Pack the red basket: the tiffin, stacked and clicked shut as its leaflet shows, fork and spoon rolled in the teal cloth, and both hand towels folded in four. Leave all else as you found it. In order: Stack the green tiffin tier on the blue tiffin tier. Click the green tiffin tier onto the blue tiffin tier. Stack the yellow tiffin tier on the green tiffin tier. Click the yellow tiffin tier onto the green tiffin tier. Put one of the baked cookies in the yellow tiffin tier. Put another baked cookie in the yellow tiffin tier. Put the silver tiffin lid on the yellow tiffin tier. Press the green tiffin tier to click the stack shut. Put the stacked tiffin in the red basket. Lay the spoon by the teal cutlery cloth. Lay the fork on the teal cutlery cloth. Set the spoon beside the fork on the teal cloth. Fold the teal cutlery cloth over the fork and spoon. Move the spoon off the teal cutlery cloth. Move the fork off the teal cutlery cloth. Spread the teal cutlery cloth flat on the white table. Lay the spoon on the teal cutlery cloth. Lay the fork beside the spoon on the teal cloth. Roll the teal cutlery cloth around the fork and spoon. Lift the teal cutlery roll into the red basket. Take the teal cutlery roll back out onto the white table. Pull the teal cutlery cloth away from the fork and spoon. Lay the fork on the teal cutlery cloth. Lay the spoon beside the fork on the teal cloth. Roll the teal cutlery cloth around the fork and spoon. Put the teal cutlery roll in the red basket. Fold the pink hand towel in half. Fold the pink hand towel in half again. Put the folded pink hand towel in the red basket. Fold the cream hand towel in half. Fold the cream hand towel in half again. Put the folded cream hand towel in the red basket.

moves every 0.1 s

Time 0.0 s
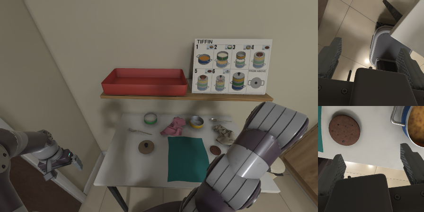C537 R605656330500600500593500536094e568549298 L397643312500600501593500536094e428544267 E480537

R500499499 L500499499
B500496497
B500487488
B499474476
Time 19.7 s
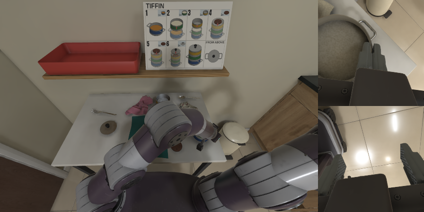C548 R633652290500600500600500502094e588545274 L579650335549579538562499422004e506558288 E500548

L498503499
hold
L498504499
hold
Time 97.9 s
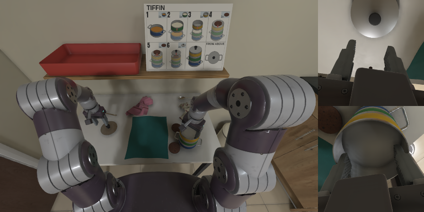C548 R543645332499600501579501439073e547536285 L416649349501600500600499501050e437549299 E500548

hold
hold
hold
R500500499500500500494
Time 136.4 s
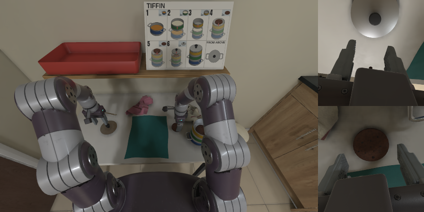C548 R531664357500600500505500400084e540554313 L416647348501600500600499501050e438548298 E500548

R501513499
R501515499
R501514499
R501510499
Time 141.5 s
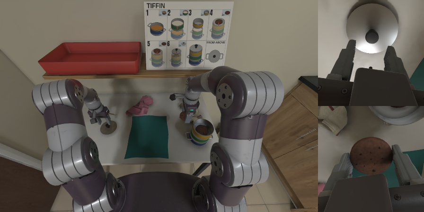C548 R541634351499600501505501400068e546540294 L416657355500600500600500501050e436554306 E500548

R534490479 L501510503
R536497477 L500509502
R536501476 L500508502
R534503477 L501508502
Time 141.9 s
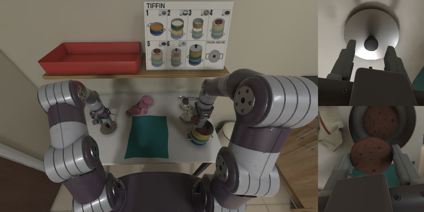C548 R555633343499600501505501400068e551536286 L416661356500600500600500501050e435557309 E500548

R528504481 L501508501
R519506487 L500509500500500500496
R511510492 L500509500
R506514496 L500509499500500500494
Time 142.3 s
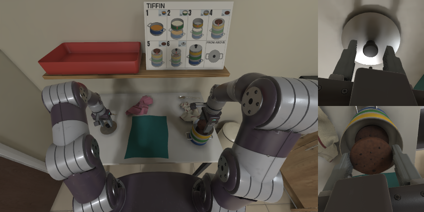C548 R562637338499600500505500400068e554536284 L416665357500600500600500501044e434560311 E500548

R503516498 L500509499
R501515499 L500508499
R501514499 L500507500
R500512499 L500506499
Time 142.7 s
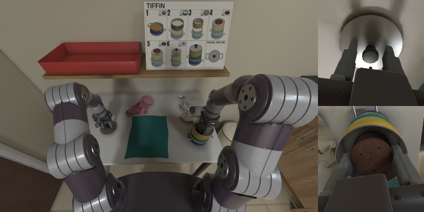C548 R562643338500600500505500400068e555538288 L416669357500600500600500501044e434562312 E500548

R500509499 L501504499
R500506499 L500502499
hold
hold
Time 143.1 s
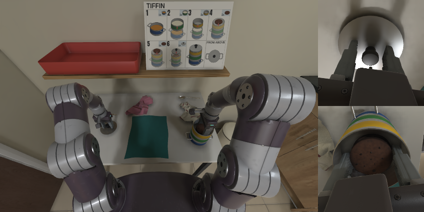C548 R562646338500600500505500400068e555539290 L416670357500600500600500501044e434562313 E500548

R500499499
hold
R500499499500500500507 L500500499500500500460
L500500499500500500460
L500500499500500500460
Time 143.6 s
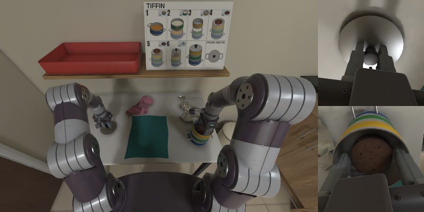C548 R562646338500600500505500400075e555539290 L416670357500600500600500501025e433562313 E500548

L500500500500500500490
L500500500500500500490
L500500500500500500490
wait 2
R500494499 L500498499
R501487499 L500494499
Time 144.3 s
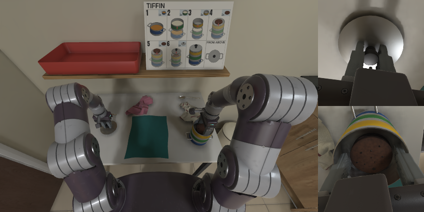C548 R562644338500600500505500400075e555538290 L416669357500600500600500501025e434562313 E500548

R501480499 L500489499
R500477499 L501484499
R500478499 L501481499
R501482498 L501479499
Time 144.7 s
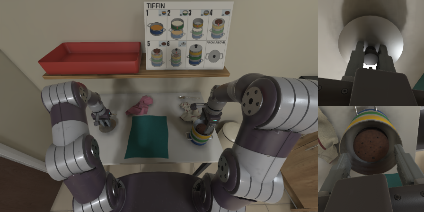C548 R562636338500600500505500400075e554536284 L416664357500600500600500501025e435559310 E500548

R507485496 L506477496
R513487492 L512474493
R521489487 L521471489
R527491484 L529470486
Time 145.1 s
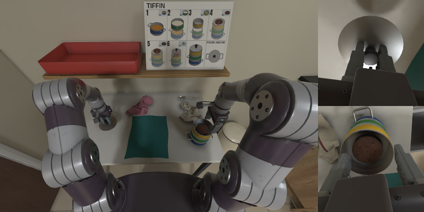C548 R567631335500600500505500400075e555535279 L421654354500600500600500501025e439552304 E500548

R529494483500499500500 L533472485
R528496484500498499497 L535476487
R528498485499496499500 L538478488
R528499485499495499497 L541480489
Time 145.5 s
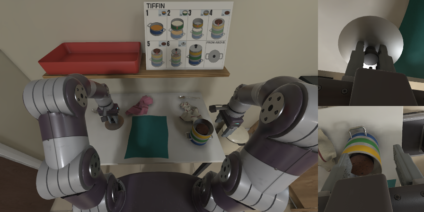C548 R579629329500600501508501400072e557534276 L435644349500600500600500501025e447545296 E500548

R528500485500494500500 L545481490
R528499484500494500497 L548481490
R529499485499494499500 L551482490
R528500486499495499497 L552484490
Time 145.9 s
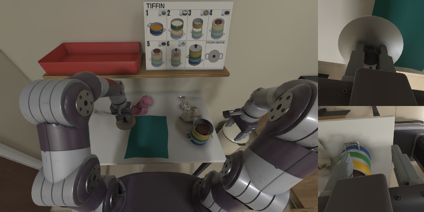C548 R592629323500600500517500401063e559534275 L458635345499600500600501501025e455541289 E500548

R527500487500495499500 L553486491
R526499488500494499497 L553488492500500500500
R523499489500494499500 L551491493
R521500490499494500500 L550493493
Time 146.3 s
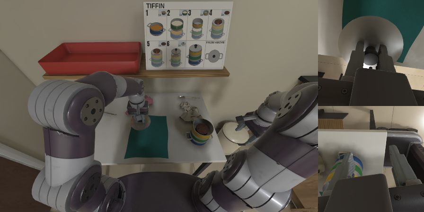C548 R603629319500600501525501403060e563535275 L479631342499600500600501501025e462539285 E500548

R519500492499496500500 L549495493
R517499493500497499497 L548496494
R516499493500498499496e503502500 L546497494e519500506
R515499493500498499497e507502502 L545498494e520498508
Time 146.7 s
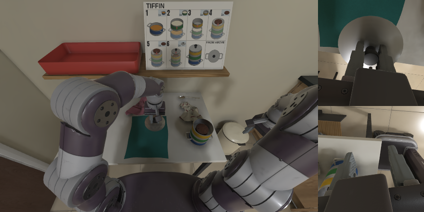C548 R610629316500600500529500404054e566536276 L499629340499600500600501501025e469540287 E500548

R513499494500498500500e508500502 L541500495
R511499495500498500500 L527501496
R508499496 L510501498501500499500
hold
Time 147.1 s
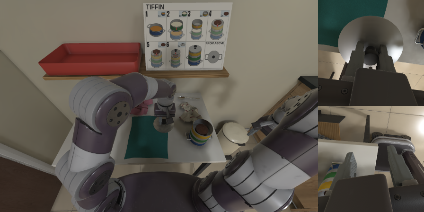C548 R615630315500600500532500405054e569537277 L508631339500600500600500501025e474541288 E500548

R499499498
hold
hold
L500499499
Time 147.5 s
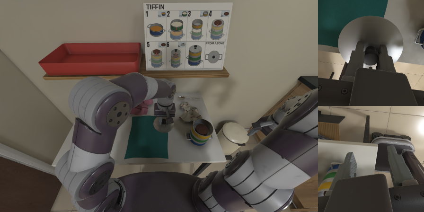C548 R615630314500600500532500405054e569537277 L508631339500600501600500501025e474541288 E500548

hold
R498498499
L500499499
hold
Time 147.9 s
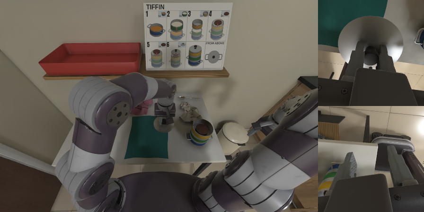C548 R614630314500600500531500405054e569537277 L508631339500600501600500501025e474541288 E500548

R499499500
hold
hold
R498498499 L498500499
R499496499
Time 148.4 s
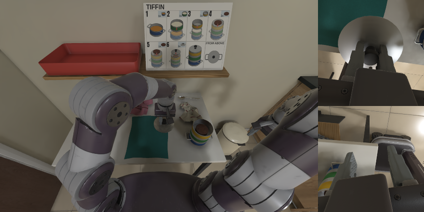C548 R614630315500600500531500405054e569537277 L508631339500600501600500501025e474541288 E500548

R499494499e500495500 Le501496502
R499493499e501492501 Le502493503
R499491499e501490501 Le503492504
R499490499e500490500 Le502492504
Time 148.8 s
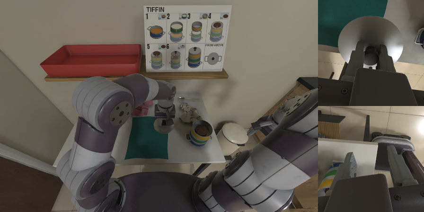C548 R614630315500600500531500405054e569537277 L508634339500600500600500501025e475542290 E500548

R499487499e500489500 Le503491504
R499485499e500487500 Le503490505
R499483499e500485500 Le504490506
R499482500e500483500 Le504489506
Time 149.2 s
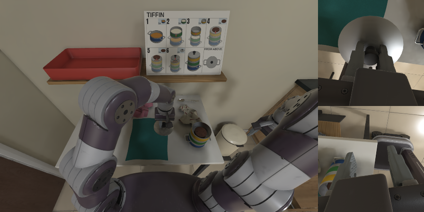C548 R614630314500600500531500405054e569537276 L508639339500600500600500501025e477543292 E500548

R499481499e501482501 L499500499e505488507
R499480499e501480501 Le505487508
R499480499e501480501 L499500498e506487508
R499479499e500479500 Le506486508
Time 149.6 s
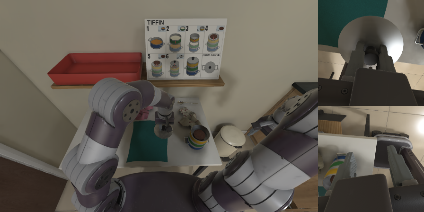C548 R614630315500600500531500405054e569536276 L508646339500600500600500501025e479545295 E500548

R499477499e500478500 Le506487509
R499476499e500478500 Le506487509
R499476499e500479500 Le506488509
R499475499e499479499 Le506488509
